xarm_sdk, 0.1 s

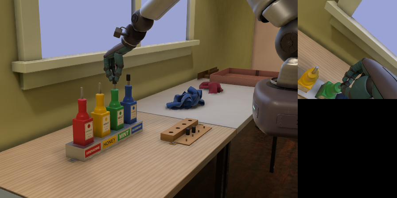R 640 -270 240, 0 0 -100, 96 -29 0, 8, tips 16 35 124, 21 57 125, 4 58 125, -13 53 122, -27 54 109. Base. Camera 190 869 458, 26 -94 -24, -96 -27 1
arm.set_servo_cartesian([640.2, -270.4, 240.0, -179.9, 0.1, 73.2])
arm.set_gripper_position(68)
arm.move_thumb(15.6, 35.2, 123.9)
arm.move_index(21.2, 57.3, 125.1)
arm.move_middle(3.9, 58.3, 125.2)
arm.move_ring(-12.6, 52.7, 121.9)
arm.move_little(-27.3, 54.3, 108.9)
base.move(0.0, 0.0, 0.0)

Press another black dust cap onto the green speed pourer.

arm.set_servo_cartesian([640.4, -270.3, 239.0, -179.9, 0.1, 73.2])
arm.set_gripper_position(0)
arm.move_thumb(16.2, 42.5, 121.9)
arm.move_index(20.5, 53.6, 124.0)
arm.move_middle(4.3, 54.6, 123.7)
arm.move_ring(-12.6, 52.8, 121.4)
base.move(0.1, 0.0, 0.0)
